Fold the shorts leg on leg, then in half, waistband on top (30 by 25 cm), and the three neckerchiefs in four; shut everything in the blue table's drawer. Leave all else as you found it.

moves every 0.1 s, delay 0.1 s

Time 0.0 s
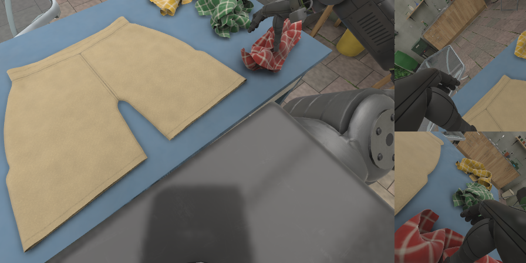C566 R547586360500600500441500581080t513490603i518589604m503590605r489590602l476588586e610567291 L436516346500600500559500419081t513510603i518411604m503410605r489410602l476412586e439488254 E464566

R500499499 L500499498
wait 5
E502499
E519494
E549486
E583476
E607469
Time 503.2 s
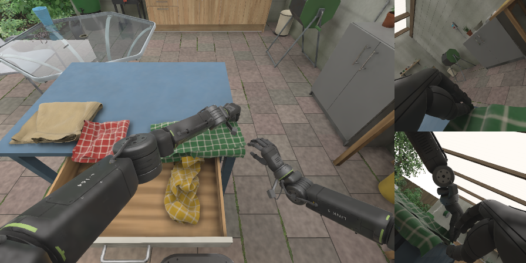C550 R552639343453549573473413542030t512518605i518561605m503560605r490561602l477563592e614595253 L542638383526591531441541430000t512467605i521460605m503459606r490461602l477460592e466586302 E500550

R494507513e492502519
R493504514e492501518
R493502515e492501517
R494501514e493500516
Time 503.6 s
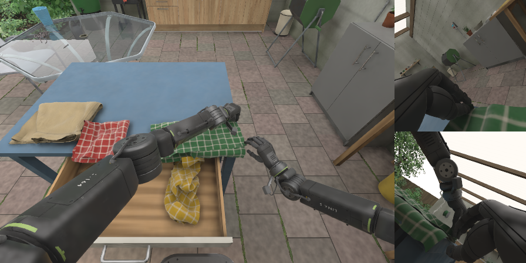C550 R550641348453550573473413542030t512518605i518561605m503560605r490561602l477563592e611595258 L542638383526591531441541430000t512467605i521460605m503459606r490461602l477460592e466586302 E500550

R494500512e494500514
R496499507
hold
hold
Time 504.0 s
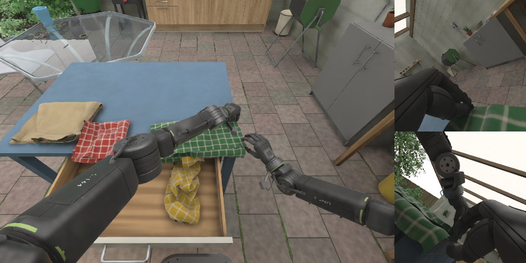C550 R549641351453550573473413542030t512518605i518561605m503560605r490561602l477563592e610595262 L542638383526591531441541430000t512467605i521460605m503459606r490461602l477460592e466586301 E500550

hold
Rt500504500i500498500m500497500r500497500l500497500
Rt500506500i500495500m500495500r500495500l500495500
Rm500495500r500495500l500495500
Rt500505500i500495500m500494500r500495500l500495500
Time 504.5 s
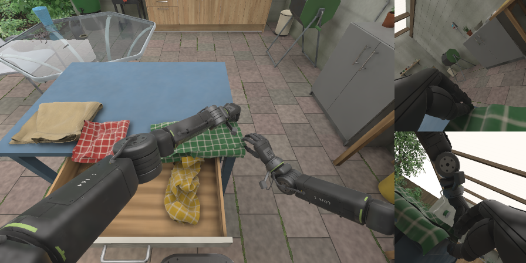C550 R548641351453550573473413542021t513523605i518557605m503556605r490556602l477558592e610595262 L542638383526591531441541430000t512467605i521460605m503459606r490461602l477460592e466586302 E500550

Rt500504500i500495500m500494500r500495500l500495500
Rt500504500i500495500m500494500r500495500l500495500
Rt500505500i500495500m500494500r500495500l500495500
Rt500505500i500495500m500494500r500494500l500495500
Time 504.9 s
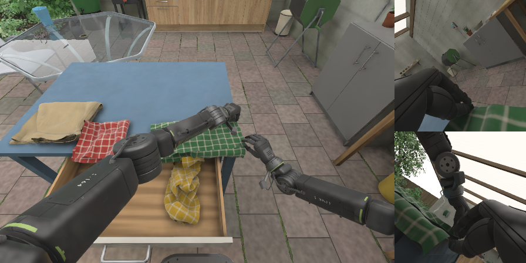C550 R548641351453550573473413542009t513528605i518551605m503549606r490550602l477552592e610595262 L542638383526591531441541430000t512467605i521460605m503459606r490461602l477460592e466586302 E500550

Rt500505500i500495500m500494500r500494500l500495500
Rt500505500i500495500m500494500r500494500l500494500
Rt500505500i500494500m500494500r500494500l500494500
Rt500505500i500494499m500495499r500494500l501494500
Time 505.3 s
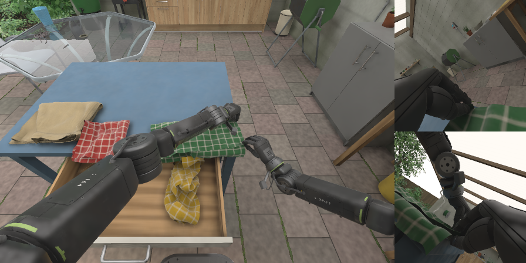C550 R548641351453550573473413542000t513532605i518545606m503542606r489543603l476545592e610595262 L542638383526591531441541430000t512467605i521460605m503459606r490461602l477460592e466586302 E500550

Rt500507499i500493498l501495500
Rt500508499i500497500
Rt500510497i499495499m500497499
Rt501515494i498491497m501495498
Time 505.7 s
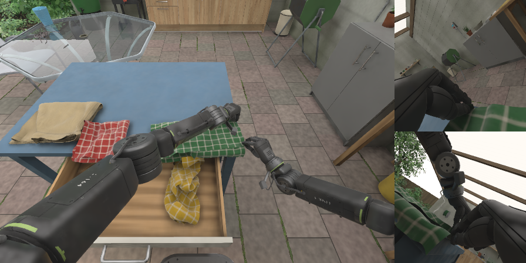C550 R548641351453550573473413542000t513535606i519544606m503539606r490539603l477540592e610595262 L542638383526591531441541430000t512467605i521460605m503459606r490461602l477460592e466586302 E500550

Rt502520492i498488495
Rt502519493m501495497
hold
R499498499
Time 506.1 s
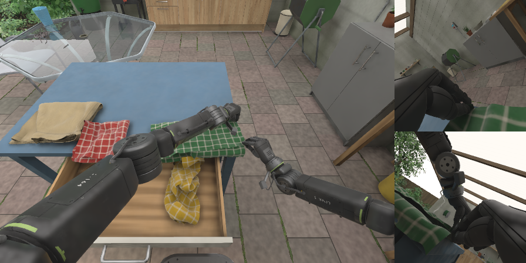C550 R548641351453550573473413542000t513538605i518544606m504538605r490539603l477540592e610595262 L542638383526591531441541430000t512467605i521460605m503459606r490461602l477460592e466586302 E500550

R499496499 L499497498
R499494499 L499496498499500501500
R499493499 L499495498
R500492498 L499494497
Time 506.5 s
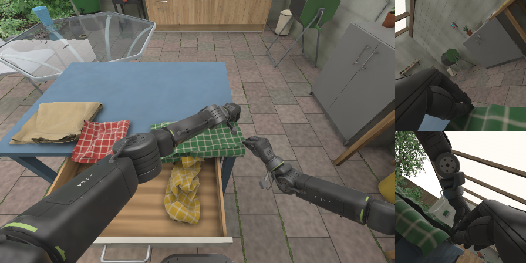C550 R548640351453550573473413542000t513538605i518544606m504538605r490539603l477540592e610595262 L542637383526592531441540430000t512467605i521460605m503459606r490461602l477460592e466586302 E500550

R500491497 L499494496499500501500e497494503
R499491497 L499494496
R499493496 L499494495499500501500
R498495495 L498495495498500501500
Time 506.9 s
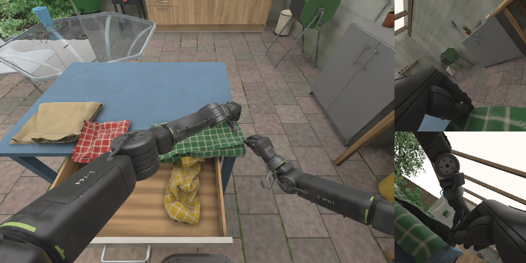C550 R548637350453550573473413542000t513538605i518544606m504538605r490539603l477540592e612593261 L542636382525592530440539430000t512467605i521460605m503459606r490461602l477460592e465584303 E500550

R499496494 L498496494497500502500
R498497493 L498497492497500503500
R498497491 L498498490496500503500
R497498489 L498498488496500503500
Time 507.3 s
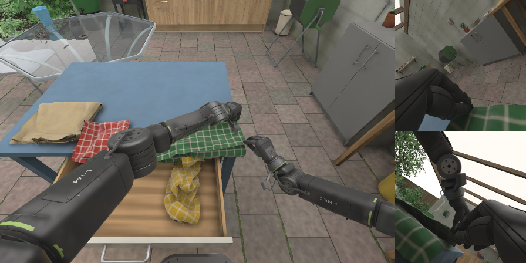C550 R548637348453550573473413542000t513538605i518544606m504538605r490539603l477540592e613593259 L542635380522594527440534428000t512467605i521460605m503459606r490461602l477460592e463584304 E500550

R497498488 L498498487496500503500
R497498487 L497498487496500503500
R497499486 L497498487496500503500
R497499487 L498498487496500503500
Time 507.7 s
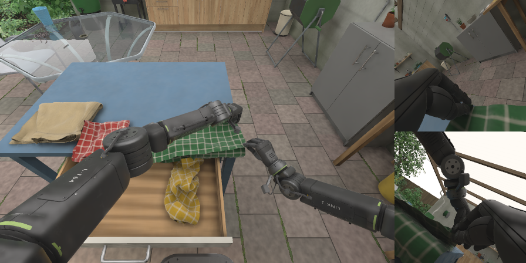C550 R547636345453550573473413542000t513538605i518544606m504538605r490539603l477540592e614592257 L541635376519596522439529427000t512467605i521460605m503459606r490461602l477460592e460583304 E500550

R497499487 L498498488496500503500
R497500488 L498499489496500503500
R497501489 L498500490497500503500
R498502491 L498501491497500503500
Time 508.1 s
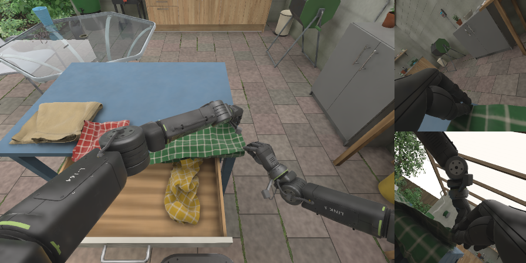C550 R547637341453550573473413542000t513538605i518544606m504538605r490539603l477540592e615592255 L541635373515597518438524425000t512467605i521460605m503459606r490461602l477460592e459583305 E500550

R498503491 L498501492
R498504492 L498502492498500502500
R498504492 L499502493498500502500
R498504493 L498502494498500502500
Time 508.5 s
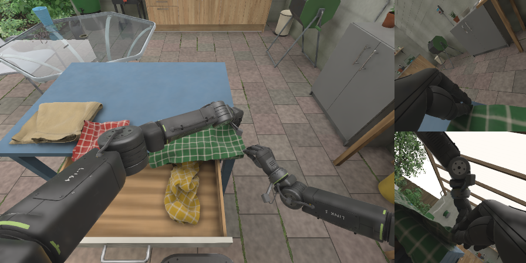C550 R546638338453550573473413542000t513538605i518544606m504538605r490539603l477540592e615592254 L540636370513598516437520425000t512467605i521460605m503459606r490461602l477460592e458583305 E500550

R498504494 L498502494498500501500
R498504495
L499501496499500500500
hold
